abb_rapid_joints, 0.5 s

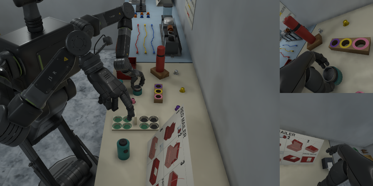R joints 89 29 -53 101 59 -110 56, 495 -123 1257, 0 0 -100, 100 0 0, 96, tips 15 -12 123, 24 105 124, 6 106 125, -10 40 66, -22 39 59. L joints -6 92 -52 134 20 -82 151, 176 461 856, 0 0 -100, -18 -98 0, 48, tips 15 -15 124, 24 -79 125, 6 -79 125, -10 -41 59, -22 -40 53. Torso joints 381. Base. Camera 890 -576 1778, -44 66 -61, 83 56 0
T_ROB_R: MoveAbsJ [89.4,28.7,-52.7,100.6,59.3,-110.1,55.5], vmax, fine, tool0;
T_ROB_R: g_MoveTo 96.0;
T_ROB_R: Set_thumb [15.1,-12.3,123.0];
T_ROB_R: Set_index [23.8,105.4,124.3];
T_ROB_R: Set_middle [6.2,106.3,125.3];
T_ROB_R: Set_ring [-9.8,40.0,66.1];
T_ROB_R: Set_little [-21.6,38.7,59.4];
T_ROB_L: MoveAbsJ [-6.3,91.6,-52.2,134.0,19.6,-81.7,150.8], vmax, fine, tool0;
T_ROB_L: g_MoveTo 48.5;
T_ROB_L: Set_thumb [14.8,-15.3,124.2];
T_ROB_L: Set_index [24.1,-78.8,125.1];
T_ROB_L: Set_middle [5.8,-78.7,125.4];
T_ROB_L: Set_ring [-10.0,-41.2,58.8];
T_ROB_L: Set_little [-21.9,-40.2,53.0];
Set_torso [381.3];
Set_base [0.0,0.0,0.0];

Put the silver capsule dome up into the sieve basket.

T_ROB_R: Set_thumb [14.9,-12.0,123.1];
T_ROB_R: Set_index [23.1,105.6,124.3];
T_ROB_R: Set_middle [5.9,106.3,125.3];
T_ROB_R: Set_ring [-9.8,40.1,66.0];
T_ROB_R: Set_little [-21.5,38.6,59.3];
T_ROB_L: MoveAbsJ [-6.0,97.9,-52.5,137.5,21.3,-79.3,151.6], vmax, fine, tool0;
T_ROB_L: g_MoveTo 50.0;
T_ROB_L: Set_thumb [14.9,-14.2,124.2];
T_ROB_L: Set_index [24.1,-79.5,125.1];
T_ROB_L: Set_middle [5.8,-79.1,125.4];
T_ROB_L: Set_ring [-10.0,-40.4,65.1];
T_ROB_L: Set_little [-21.5,-39.1,59.3];
